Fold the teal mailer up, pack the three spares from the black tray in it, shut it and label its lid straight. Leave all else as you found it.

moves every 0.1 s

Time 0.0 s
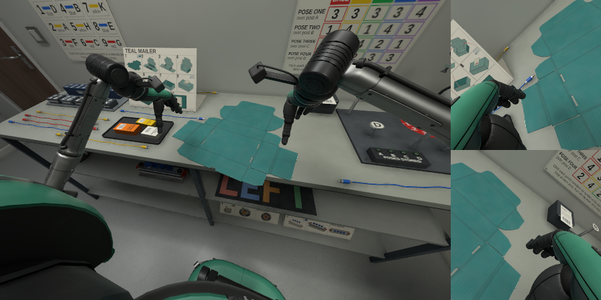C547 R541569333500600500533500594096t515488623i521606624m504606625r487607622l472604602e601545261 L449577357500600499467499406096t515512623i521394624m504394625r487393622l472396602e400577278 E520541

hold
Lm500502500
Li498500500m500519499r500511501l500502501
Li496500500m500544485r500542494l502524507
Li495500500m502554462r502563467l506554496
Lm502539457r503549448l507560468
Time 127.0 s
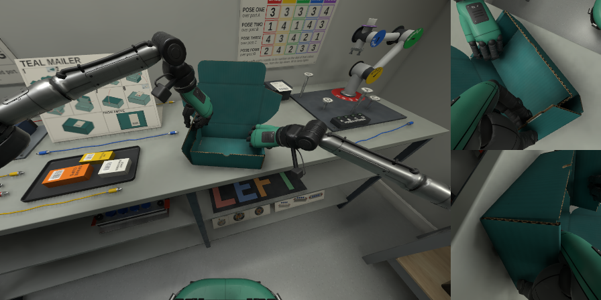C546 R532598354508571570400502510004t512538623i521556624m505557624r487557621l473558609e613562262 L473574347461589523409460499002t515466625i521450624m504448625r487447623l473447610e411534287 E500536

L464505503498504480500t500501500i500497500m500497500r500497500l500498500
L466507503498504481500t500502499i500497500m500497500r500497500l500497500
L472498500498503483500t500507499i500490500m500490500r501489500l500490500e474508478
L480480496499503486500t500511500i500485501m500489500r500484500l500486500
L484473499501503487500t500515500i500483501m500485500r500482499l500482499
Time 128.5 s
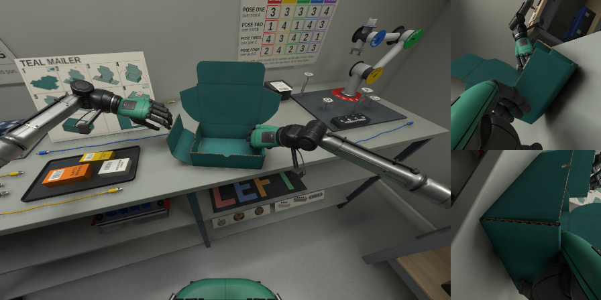C546 R532598353508571570400502509004t512538623i521556624m505557624r487557622l473558609e613562261 L443585359545584531411539523045t514483625i521423625m504423625r487423621l472421609e394553270 E500536

hold
Rt504527487i498487495r501494498 L500503500
L501499500500500500500
hold
hold
L512510496500499499500
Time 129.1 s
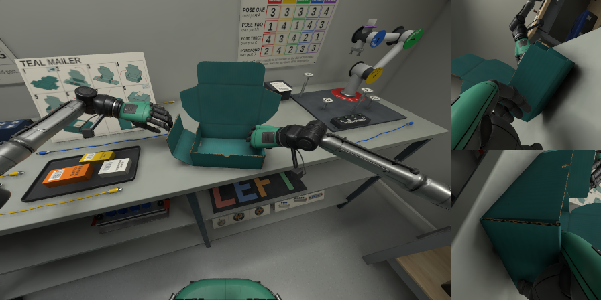C546 R532598353508571570400502509004t512538623i519556625m505557624r488557622l473558609e613562261 L443587359547583530412541524045t514483625i521423625m504423625r487423621l472421609e396555272 E500536

L524517492499499497500
L531507492499500496500
L532489496500500496500
L535483498500501497500
L538487498500501497500e505499506
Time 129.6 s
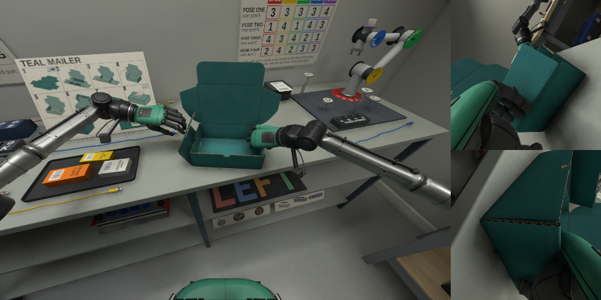C546 R532598353508571570400502509004t512538623i519556625m505557624r488557622l473558609e613562262 L458587356551581530414546523044t515483625i521424625m504423625r487423621l472421609e396558271 E500536

L540491498500501497500
L540494498500501498500
L538498497502501498500
Ri501490496m499495497 L535504496504500500500i500486503
Rm499497498 L527508496505498505500i500476505
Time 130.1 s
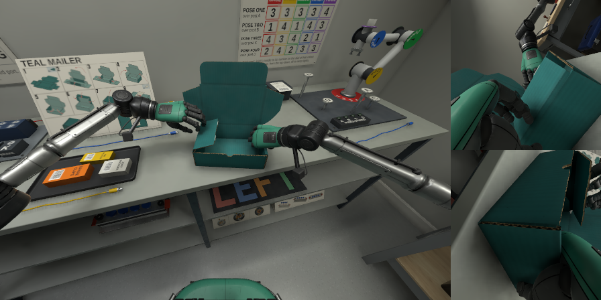C546 R534599354509571570401502510004t511535623i520553624m505554623r488554621l473558609e613561261 L476583356554578532416548525034t515483625i520445619m504423625r487423621l472421609e400559273 E500536

Ri501493497r500497499 L517512496506495512500i500469507
Rt506530486i500490496 L505509499507492515500i500487500e488487495
L503507497508492515500i500495500e488484495
Rr501495498 L503508497508492514500t501493499i500501500m500501500r500502500l500502500e490486496
L502509497508491513500t502487498i500508500m500502500
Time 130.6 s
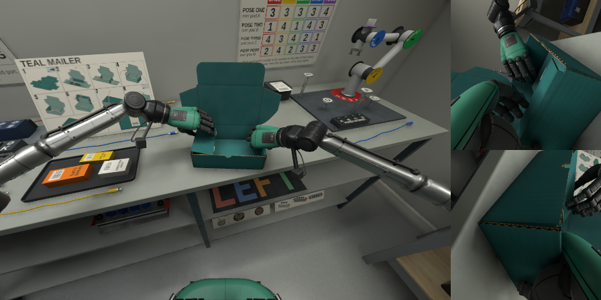C546 R532598353508571570400502509004t511536623i521555624m504556624r488556622l473558609e613562261 L480588354529584546405523519050t514484624i520414626m504423625r487423621l472421609e395554271 E500536

L501511497509491513500t501491499i500507500
L500512497510491513500t502492499
L498516498511492510500t503492499i500505499m500501500r500501500l500501500
L496519499512494507500t503491499i500505500m500502500r500502500l500502500
L495515500510497502500t502491499i500505500m500503500l500503500
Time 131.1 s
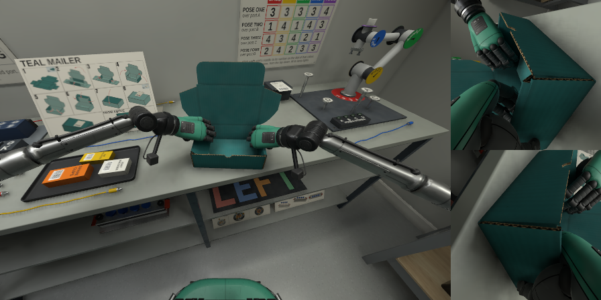C546 R532598353508571570400502509004t511536623i521555624m504556624r488556622l473558609e613562261 L478594354506576564400502506037t515476623i520422625m504426625r487426621l472423609e392551269 E500536

L495509500506499497500t501491499i501505500m500504500r500503500l500503500
L495505501504499494500t501491498i501506499m500504499r500503500l500503500
L495504501503499494500t501490498i500507499m500504499r500504500l500503500
L495503501501500493500t502490498i500507499m500504500l500503500
L496502501500500492500t502491498i500508499m500504500r500502500l500503500
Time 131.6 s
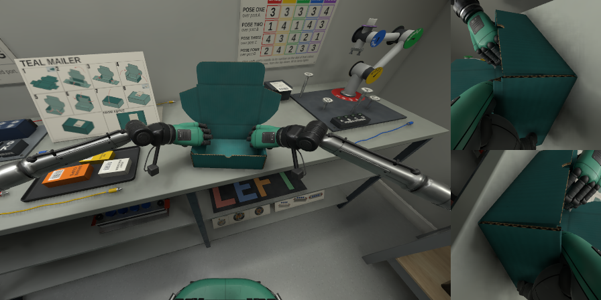C546 R532598353508571570400502509004t511536623i521555624m504556624r488556622l473558609e613562261 L477596354511571570401510505024t514468623i521427625m504430625r487431621l472428609e389553264 E500536

L496502501500500492500t503490498i500509499m501506499r500502500
L495502501500500492500t503489497i499510498m501507498r500503500l500502500
Rt507530486i499489495m501496498 Lt504487497i499510498m500508498l500502500
Lt504486496i499510498r500502500l500503500
Lt504485495m500509497r500502500
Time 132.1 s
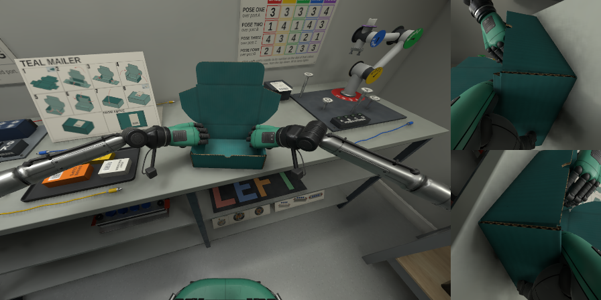C546 R532598353508571570400502509004t512537623i521555624m505556624r488556622l473558609e613562261 L476596354518569570402520505020t513466623i521430625m504432625r487434621l472432609e388555262 E500536

Lt504484494i500511497m500510496r500502500l500502500
L498502502500500499500t505483494i500512497r501503499
Lt505482494m500510496r501504499
hold
Lt505480493i499512497m501511497l500501500
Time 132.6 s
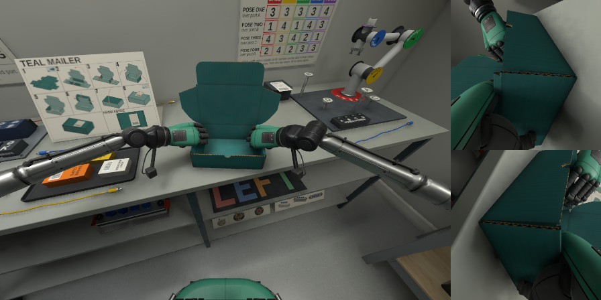C546 R532598353508571570400502509004t512537623i521555624m505557624r488556622l473558609e613562261 L476596354518569570402520505018t513465623i521431625m504433625r488435621l472434609e388555262 E500536

Lt506479492i499513496m501511496
Lt506478491r500504499
Lt506477490i500513496m500511495
hold
L499502501
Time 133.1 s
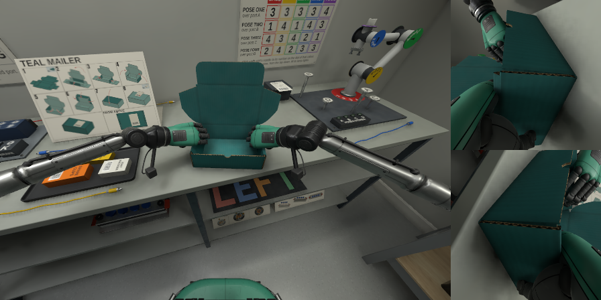C546 R532598353508571570400502509004t512537623i521555624m505557624r488556622l473558609e613562261 L475596354518569570402520505016t514464622i521432625m504434625r488435621l472435609e388555262 E500536

hold
L499504501
L499510501e501501501
L499513501e501502501
L499508501e501502500
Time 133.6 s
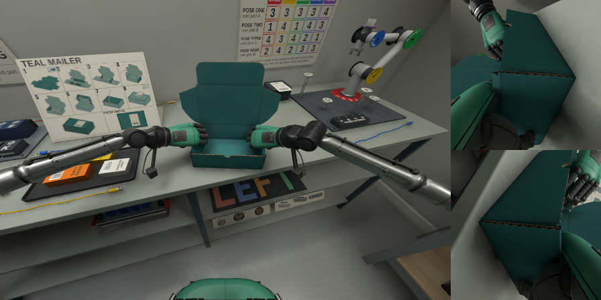C546 R532598354508571570400502509004t512537623i521556624m505557624r488556622l473558609e612562262 L475597354518569570402520504015t513464622i521434624m504434624r488435621l472435609e388554263 E500536

L499503501t505475489m501509497
Rt508529486m500496499 L499502501
R500502501
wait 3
L500507501t505478491i499510497m500508497
L500511501t505482494i499508498m500507498r500503499
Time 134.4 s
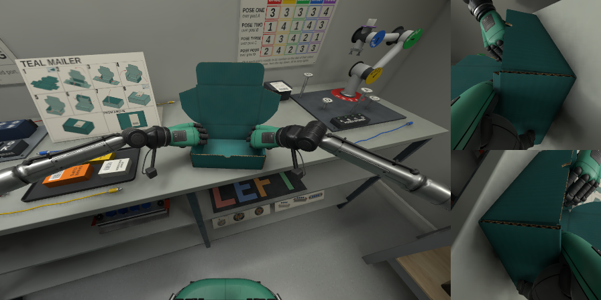C546 R532598353508571570400502509004t512537623i521556624m505557624r488556622l473558609e613562262 L475597354517569570402520504015t513464622i521434624m505434625r488435621l472435609e388554263 E500536

L499515501t504485495i499506498m499506498
L499519501t504487496i500505499r500502499
L499519501t504488496m500505498
L499519501t504489497i500504499m501505499r500502500
Lt505490497r500501500
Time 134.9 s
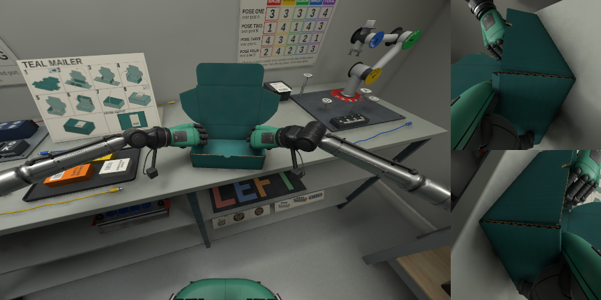C545 R532599354508571570400502509004t512537623i521556624m505557624r488556622l473558609e612562263 L475598355517570569402521503015t512464622i521434624m504434625r487435621l472435609e388554264 E500536

Lt505491498i500503499m500504499
Lr500502500
L499519501
L499522501t505491498i500502500
L499525501
Lt505492498r501503499
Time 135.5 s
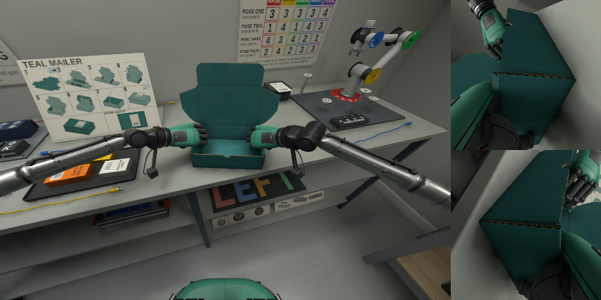C545 R532598354508571570400502509004t512537623i521556624m505557624r488556622l473558609e612562263 L475598355517571569402521503015t511464623i521434625m504435625r487435622l472435609e388554264 E500536

L499525501
hold
Lr500502500
hold
Lt505488496i500503499m500504499r500502499
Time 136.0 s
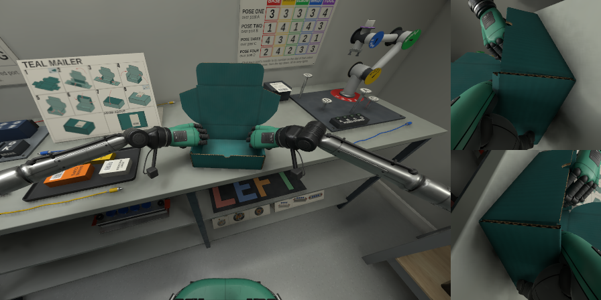C545 R532598354508571570400502509004t512537623i521556624m505557624r488556622l473558609e612562263 L475598355517571568402521502014t511464622i521435624m504435625r487435622l472435609e388554264 E500536

Lt506479492i500508498m501507498r500504499
L499523501t507475489i500510496m501508497
Lt507474489i499510497m501509497l500501500
L500522501i499509497r501504499l500502500
hold
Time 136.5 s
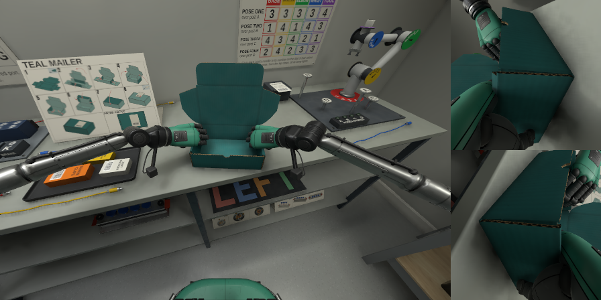C545 R532598354508571570400502509004t512537623i521556624m505557624r488556622l473558609e612562263 L475598355515570570401517504009t513462622i521439623m505438624r488437621l472436609e388553265 E500536

L500521501r500504499
hold
hold
L500521500
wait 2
L502521500
L503520500
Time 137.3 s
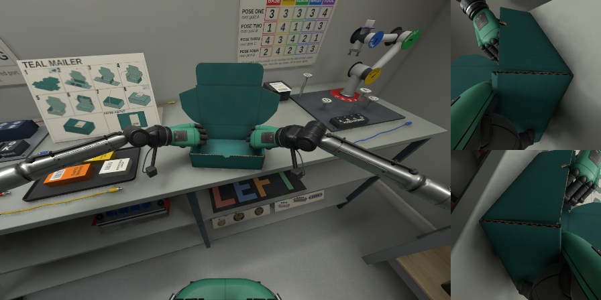C545 R532598354508571570400502509004t512537623i521556624m505557624r488556622l473558609e612562263 L475598355514570570401515505008t513462622i521439623m505438624r487437621l473436609e388553265 E500536

L505520500
L506520500l500502500
L507519500
L508519500
Lr501504499
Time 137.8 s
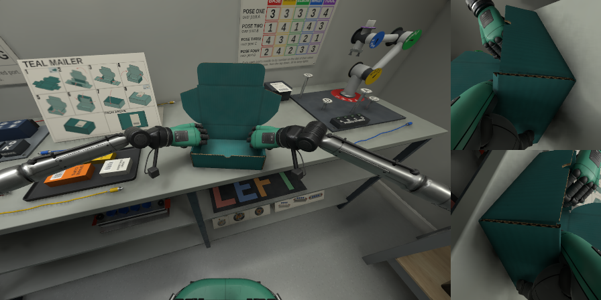C545 R532598354508571570400502509004t513537623i521556624m505556624r488556622l473558609e613562262 L476598355516571569402520502007t511463622i520442622m505440624r487438621l472436610e389554265 E500536

hold
Lt507474488
hold
Lr500503499l500501500
hold
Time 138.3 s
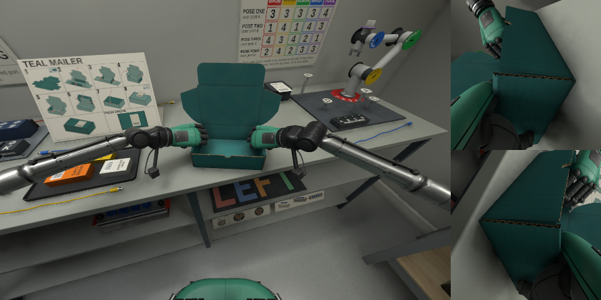C545 R532598354508571570400502509004t513537623i521556624m505556624r488556622l473558609e613562262 L476598355516571569402520502006t511464622i520444622m505442623r488439621l472436610e389554264 E500536

Ri499490496r500495497
Lr500503499
hold
hold
hold
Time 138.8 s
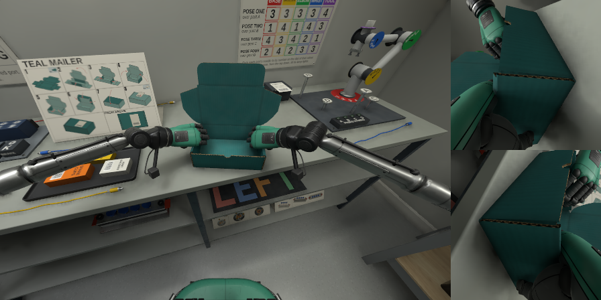C545 R532598354508571570400502509004t513537623i521556624m505556624r488556621l473558609e613562262 L476598355516571569402520502005t511464622i520444622m505442623r488440621l472436610e389554264 E500536

Rt508530485r500496498
hold
hold
hold
hold
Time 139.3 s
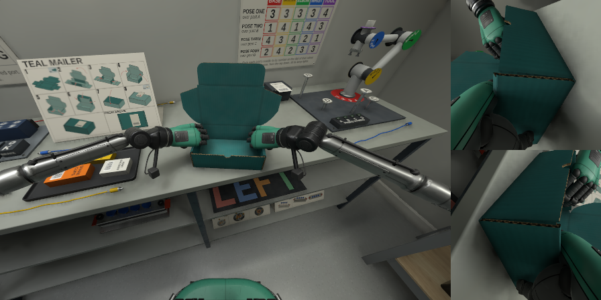C545 R532598354508571570400502509004t513537623i521556624m505557624r487556621l473558609e613562262 L476598355516571569402520502005t510463622i520445621m505443623r488440621l472436610e389554264 E500536

Lt507476490i501500500m500501499
L506519501t507481493i500498501m499500500r500502500
L506520501t506484495i500496501m499499500r500501500
Lt506487496i500495502m500499501
L505521501t506488497m500499501r500500499
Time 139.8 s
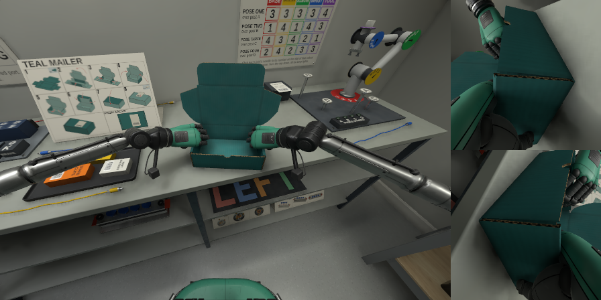C545 R532598354508571570400502509004t513537623i521556624m505557624r487556621l473558609e613562263 L476598355516571569402520502009t510465622i521440623m504441624r487440622l472436610e389554264 E500536

Lt506489497i500497501m500499501
Lt506490497m500499500
Lt506490497i500498500
Lt506490498m500499500
Rt506530485r501497499 Lt506490498
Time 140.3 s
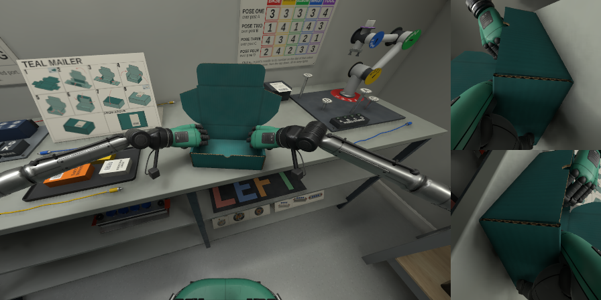C545 R532598354508571570400502509004t513537623i521556624m505557624r487556621l473558609e613562262 L476599355517571568402521503013t510466623i521437624m504440624r487440621l472437610e389555264 E500536

Lr500499501
Lt506490498
Li500499500
Lr500501500
Ll500499500
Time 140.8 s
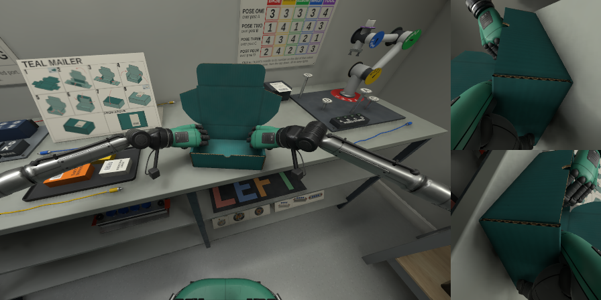C545 R532598354508571570400502509004t513537623i521556624m505557624r488557621l473558609e613562262 L476599355517571568402521503014t510467623i521436624m504440624r487439621l472437610e389555264 E500536

hold
hold
hold
Ll500501500
hold
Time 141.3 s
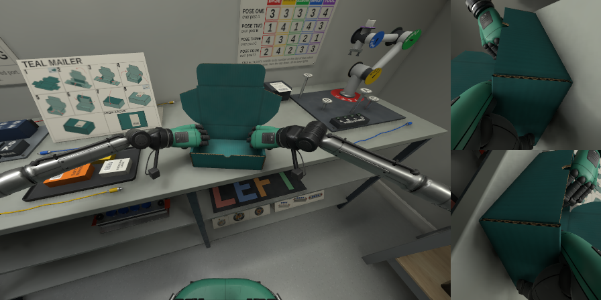C545 R532598354508571570400502509004t513537623i521556624m505557624r488557621l473558609e613562262 L476599355517571568402521503014t510467623i521436624m504440624r487440621l472437610e389555264 E500536

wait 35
Rm500496498r500498499
hold
hold
hold
hold
hold
hold
hold
hold
hold
hold
hold
hold
hold
hold
hold
hold
hold
hold
hold
hold
hold
hold
hold
hold
hold
hold
hold
hold
hold
hold
hold
Rt506530485r500499500
hold
hold
